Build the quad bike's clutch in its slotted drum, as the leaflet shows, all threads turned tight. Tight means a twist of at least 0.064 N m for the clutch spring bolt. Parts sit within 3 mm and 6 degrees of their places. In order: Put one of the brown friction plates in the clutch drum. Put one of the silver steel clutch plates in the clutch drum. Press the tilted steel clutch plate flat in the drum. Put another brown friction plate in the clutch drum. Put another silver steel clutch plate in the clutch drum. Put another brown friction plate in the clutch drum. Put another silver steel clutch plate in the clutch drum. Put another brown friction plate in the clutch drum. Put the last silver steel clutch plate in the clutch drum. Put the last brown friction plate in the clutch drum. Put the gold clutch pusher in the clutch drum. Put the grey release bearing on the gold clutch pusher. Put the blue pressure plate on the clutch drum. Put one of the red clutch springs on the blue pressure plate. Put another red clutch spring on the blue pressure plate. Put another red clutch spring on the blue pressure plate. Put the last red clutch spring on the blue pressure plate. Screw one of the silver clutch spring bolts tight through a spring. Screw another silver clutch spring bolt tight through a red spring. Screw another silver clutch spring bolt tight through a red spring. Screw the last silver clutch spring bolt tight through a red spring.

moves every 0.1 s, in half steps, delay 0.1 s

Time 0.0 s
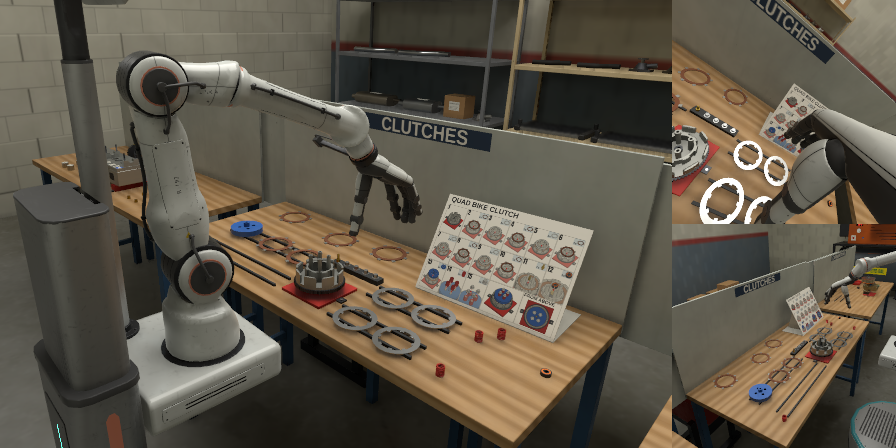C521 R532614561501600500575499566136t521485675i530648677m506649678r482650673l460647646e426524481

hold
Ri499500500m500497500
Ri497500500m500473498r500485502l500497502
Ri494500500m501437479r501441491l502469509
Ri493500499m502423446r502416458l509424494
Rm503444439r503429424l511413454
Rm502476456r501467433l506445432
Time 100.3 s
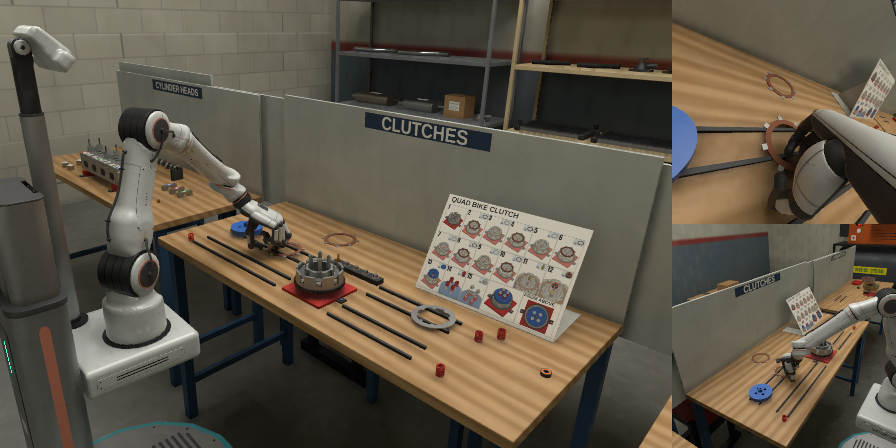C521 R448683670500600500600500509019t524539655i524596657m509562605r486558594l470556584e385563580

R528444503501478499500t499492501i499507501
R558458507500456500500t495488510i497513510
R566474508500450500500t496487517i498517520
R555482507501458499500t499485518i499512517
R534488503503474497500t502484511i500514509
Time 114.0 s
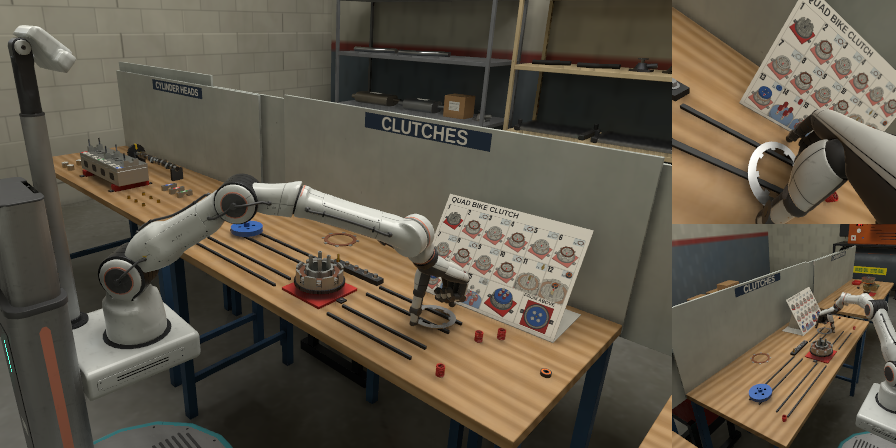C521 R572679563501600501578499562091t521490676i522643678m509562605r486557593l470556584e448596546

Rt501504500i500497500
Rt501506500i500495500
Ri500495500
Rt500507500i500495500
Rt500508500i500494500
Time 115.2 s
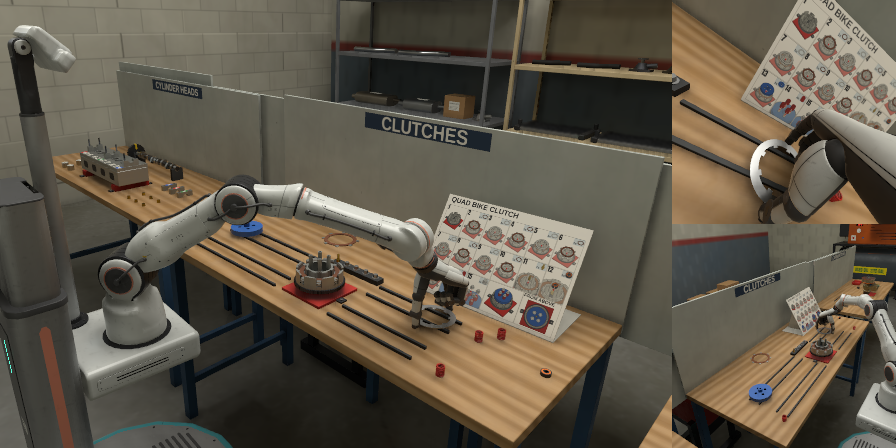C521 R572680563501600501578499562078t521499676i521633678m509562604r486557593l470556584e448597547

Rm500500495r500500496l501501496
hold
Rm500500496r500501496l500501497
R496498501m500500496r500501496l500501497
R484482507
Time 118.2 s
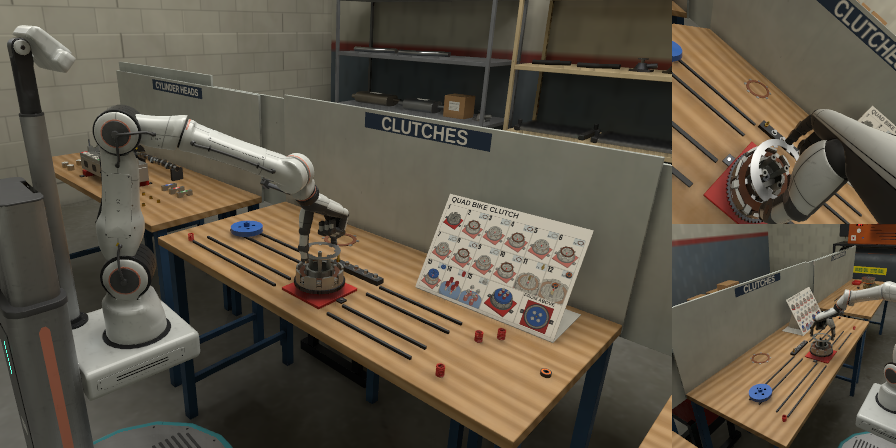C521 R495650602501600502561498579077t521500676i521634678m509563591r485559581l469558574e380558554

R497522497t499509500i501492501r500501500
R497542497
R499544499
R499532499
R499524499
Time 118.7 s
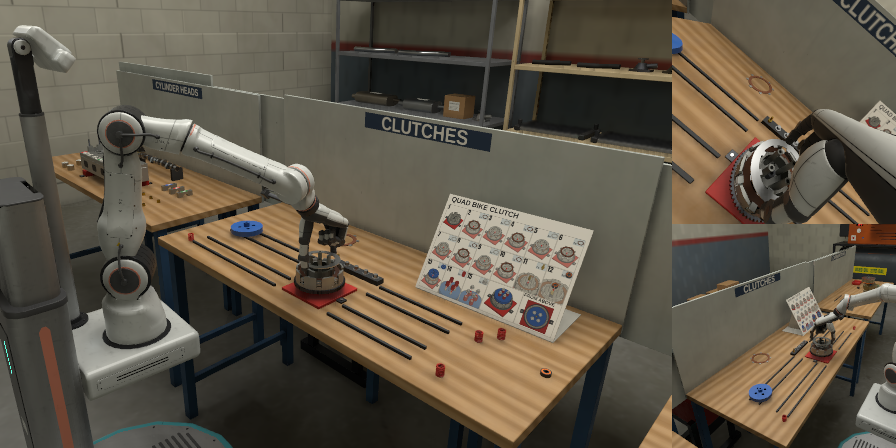C521 R495657602501600502561498579077t520500676i522634678m509563591r486560582l469558574e382558554

R499520499
R499510499
Rt501506501i500494501
Rt500502500i500498500
Rt500499500i500501500
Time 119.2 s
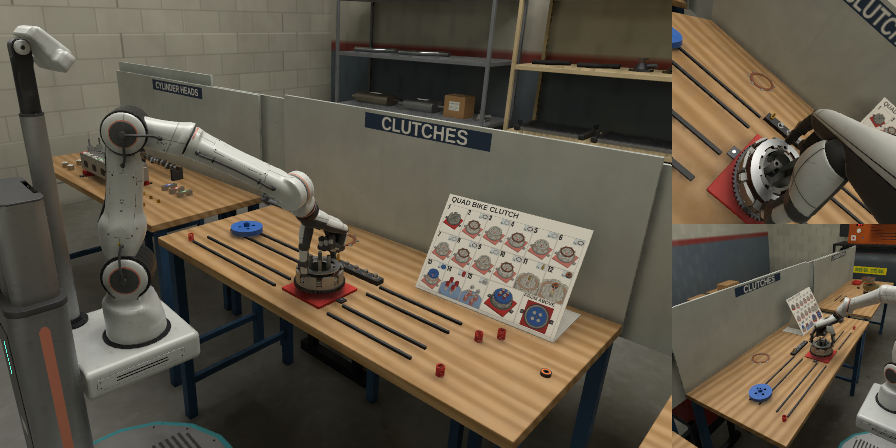C521 R495662601501600501561498579077t520500676i522634678m509563591r486560582l469558574e384559555

Rt500499500i500501500
Rt500498500i500502500
Rt500497500i500502500
Rt500492500i500505500m500499502r500499502l500499502
Rt501489500i500507500m500499507r500500504
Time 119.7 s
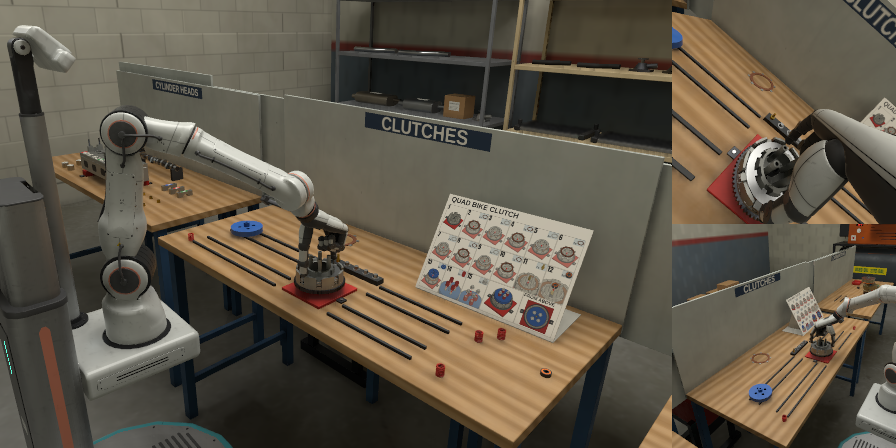C521 R494662601501600501561498579082t520497676i522637678m509563591r486560582l469558574e384559555

Rt501492500i500504500m500500509r500499506l501498508
Rt501498501m500500509r500499505
Rt501502501m500500507r500500505
Rt500503501r500500503l500500503
Rm499500503r500500503
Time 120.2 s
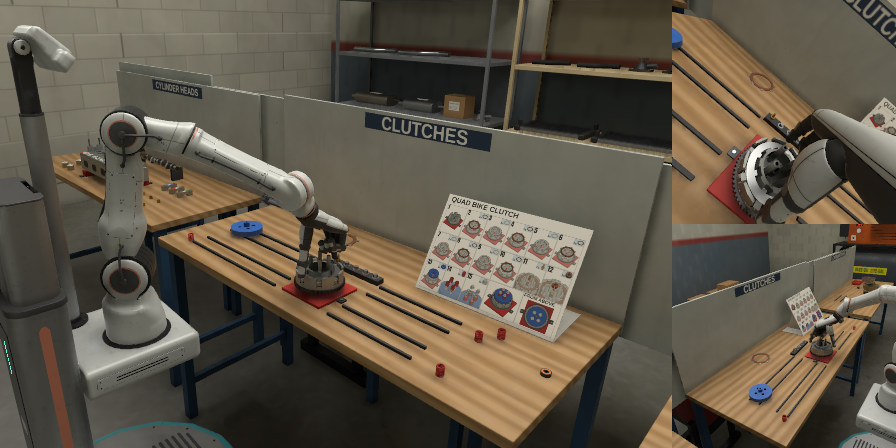C521 R494662601501600502561498579092t521488676i522642678m509562603r486559589l470556582e384559555

Rl501500502
Rm500500501r500499502
R500498500r500499502
R500488500
R500476500r500499501
R499464499
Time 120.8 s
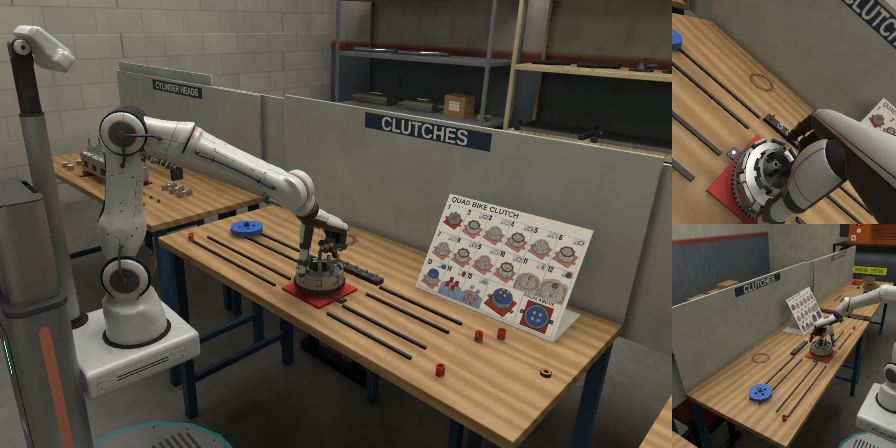C521 R495660602501600502561498579090t521490677i522642678m509562605r486558593l470556585e384559555

R500458500
R500452508
R501448521499502501500t500501500i500496501
R501458535499504501500t500507500i500490501
R502472551500506500500t500511499i500487500
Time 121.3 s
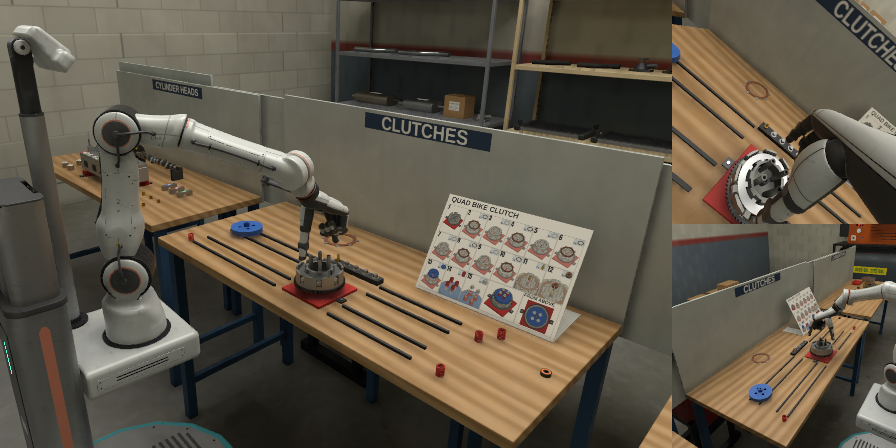C521 R495649604501600501561499579090t521491677i522641678m509562605r486557594l470556585e380558554

R502484559500506500500t500510500i500490500
R502490562500506500500t500510499i500491499
R502496562500506500500t500512500i500489500
R501500561501506499500t500511500i500489500
R502504559501506499500t500512500i500487495
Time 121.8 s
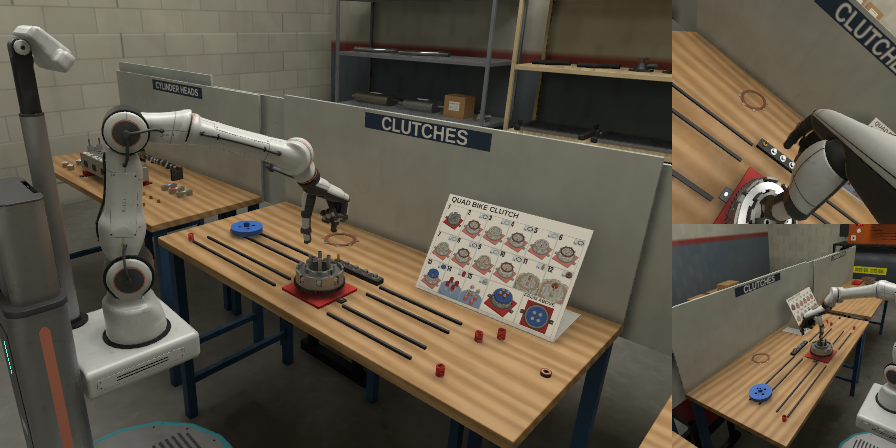C521 R496645621500600500566500575061t521509677i522621678m509562605r486557594l470556585e383558556

R502508559501506499500t500510498i499488489
R502514559501508499500t500510493i501488482
R502520559501508499500t500509487i502489484
R501524555501506499500t501508485i502490490
R501526555500504497500t500503491i501496496
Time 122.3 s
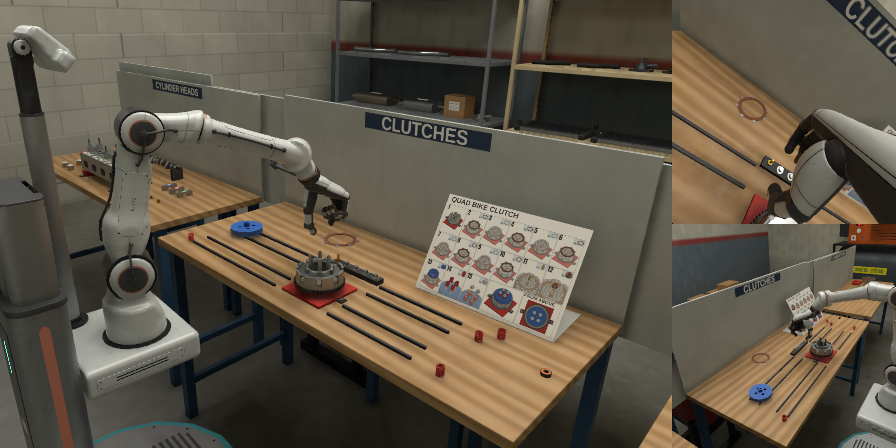C521 R496649638500600500571500570033t522526667i523600658m509562605r486557594l470556585e389559561

R501528555501506499500t502506490i501498499
R502528554501506499500t502510494i500497500
R501526552501506499500t500502501i500497499m500500499
R500526554500506500500t500498500i500498500m499500500
R502528554501506499500t500500498i500499500
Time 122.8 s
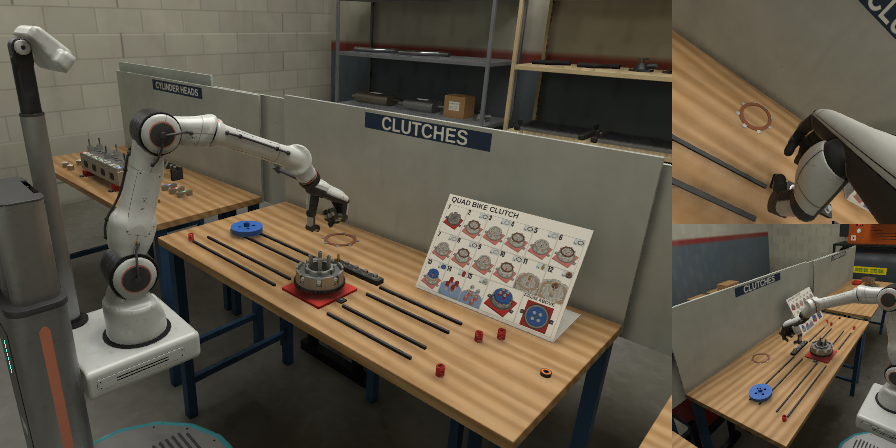C521 R497657654500600500575500566023t523534658i524595656m509562605r486557594l470556585e396562568

R502528554501506499500m500500501
R501528552501506499500
R502528554501506499500t500502500
R502526554501506499500t501506499i501495498m500500498r500500498l500500498
R501526552501506499500t500503500i500499500m499500500r500500501l500499500
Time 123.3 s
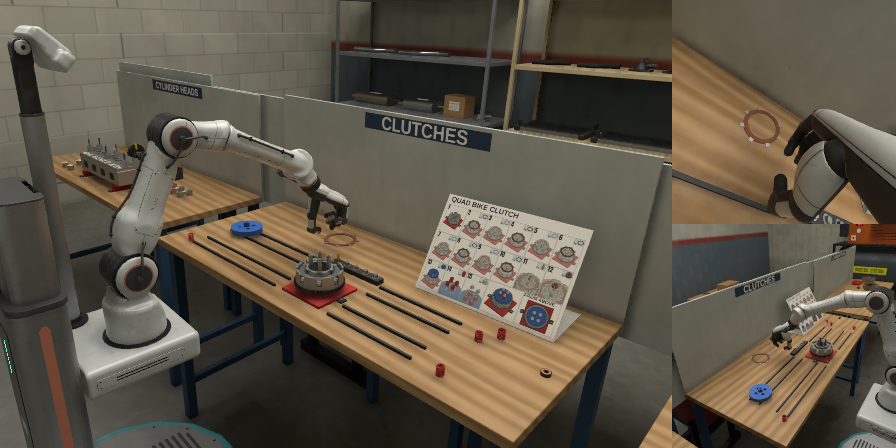C521 R498665669500600500579500562021t524536655i524594657m509562606r486557594l470556585e402566578

R501528552501506499500t500502499i500498499m500500499r500501500l500499500
R501528552501506499500t500500501i499502501m500500501r500500501l500500501
R502526551501506499500
R501522544501504499500
R500518537501504499500
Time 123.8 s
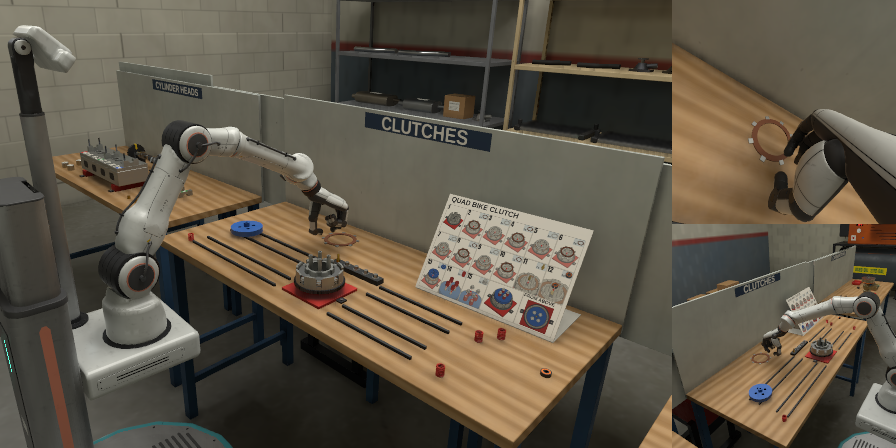C521 R499673684500600500582500557017t524539655i524594657m509562605r486557594l469555584e408572588

R501514530
R503510523500502500500
R501508516
R499502507
hold
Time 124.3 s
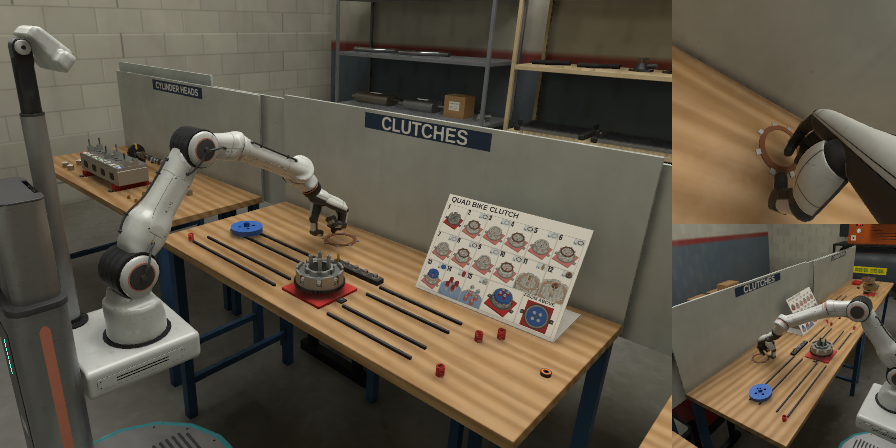C521 R499677691499600499583501556017t524539655i524594657m509562605r486557594l469555585e411577595

hold
hold
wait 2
R501518499
R501536499
R501542499
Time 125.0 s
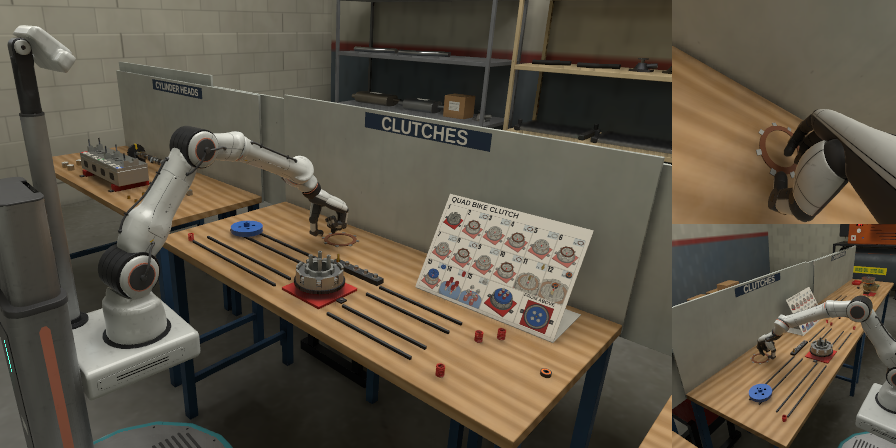C521 R499678691500600500583500555017t524539655i524594657m509562605r486557594l469555585e411577595

R501532499501500499500
R500518497
Rt500503500i500497500
R497500497t500506500i500496501
Ri500495500
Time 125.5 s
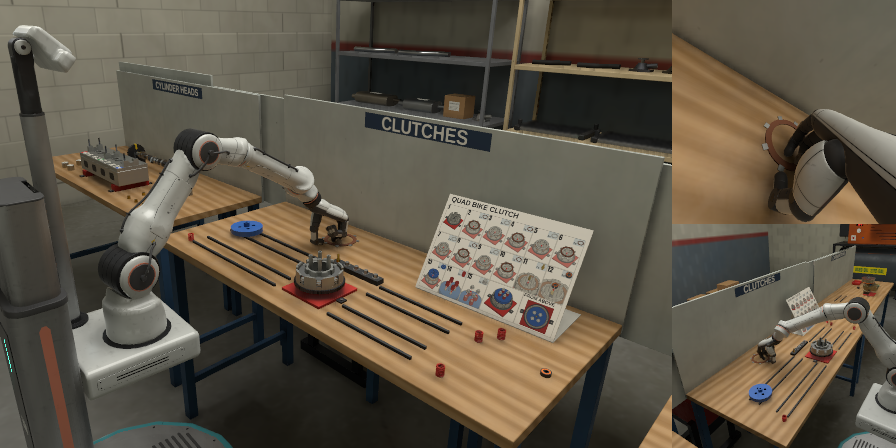C521 R499685691500600500583500556016t524540655i524593656m509562605r486557594l469555585e413579597

Ri500495500
Ri500495500
Rt500501499i500495500
Rt500502499i500495500
Rt500503500i500495501
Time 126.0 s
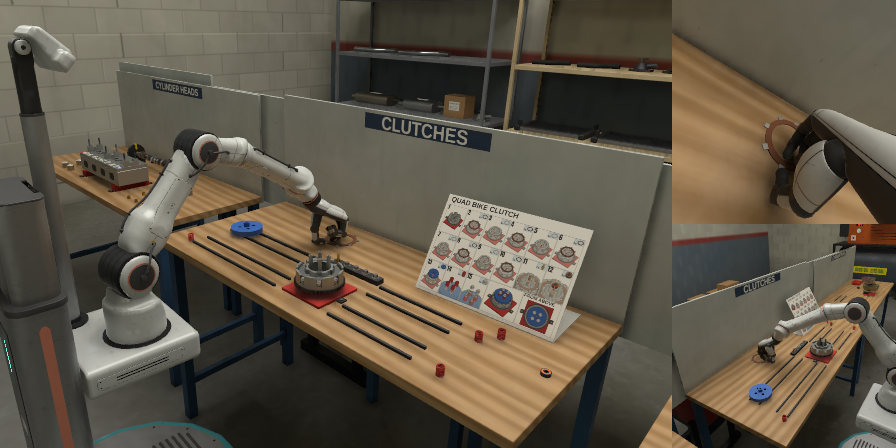C521 R499685691500600500583500556007t524546655i525587656m509562605r486557594l469555585e413579597

Rt500503500i500495500
Rt501502499i501498499
Rt502509495i502492495m500500497r500501497l501501497
Rt502515492i503486491m500500495r500500496l501501496
Rt502517492i503484491r500500496
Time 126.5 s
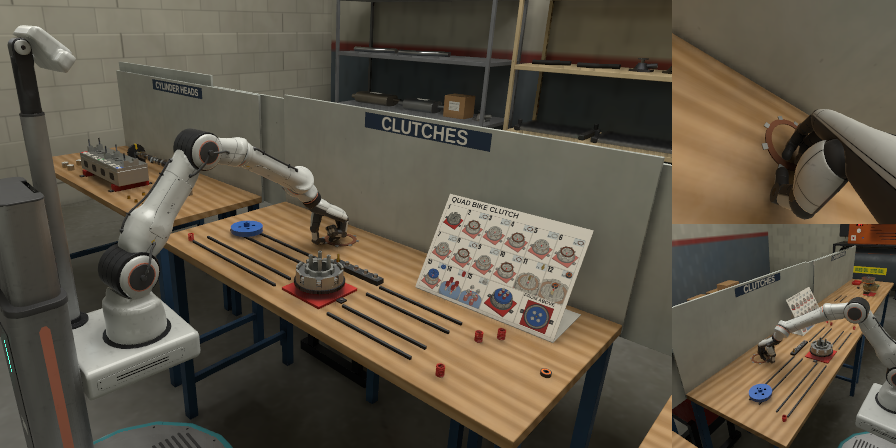C521 R499685691500600500583500556005t525547654i526584656m509562603r486558592l470556583e413579597

Rt502518492i503483491m500500495r500500496l501501496
Rm500500496r500500496
Rm500500496r500500496l501501497
Rm500500496r500501496l500501497
R499498499m500500496r500501496l500501497
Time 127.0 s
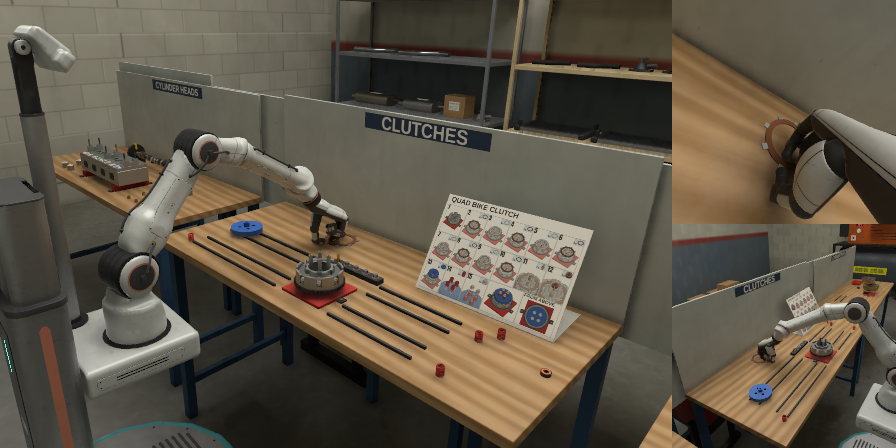C521 R499685691500600500583500555005t525547655i526584656m509562597r486557586l470557578e413579597

R499490499m500500496r499501496l500501497
R497478497m500501496r499501496l500501497
R493472493500502500500
R483474486500506500500
R459480467500514500500m500501498r500502499l500500499
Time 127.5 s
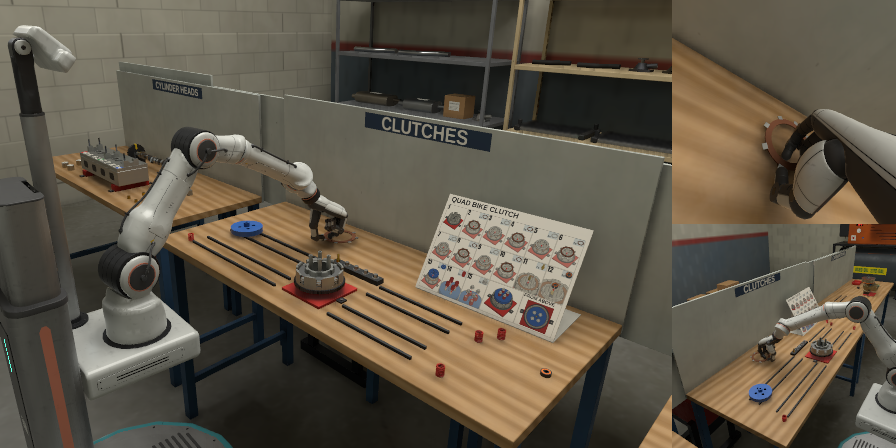C521 R498682690500600500584500554005t525547655i526584657m509563590r486559580l469559573e411578595

R438482449500522500500
R418484434500528500500
R406484424499534499500
R402484420497536500500
R403484422496534501500
